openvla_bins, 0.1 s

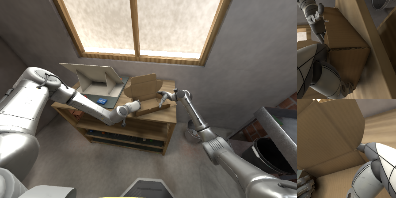R 51 11 784, -86 49 12, -19 -55 81, 104, tips 6 -37 116, 24 133 120, 7 133 121, -12 134 116. L -119 52 775, -29 -9 95, -93 26 -26, 10, tips 17 -41 133, 24 -66 134, 7 -66 134, -11 -65 132. Base. Head 3 45. Camera 1395, 0 -71 -71

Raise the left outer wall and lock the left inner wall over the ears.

128 128 128 128 128 128 255 128 128 128 128 128 128 128 128 128 128 128 128 128 128 128 128 128 128 0 128 132 130 128 126 129 128 128 128 128 129 128 128 128 128 128 128
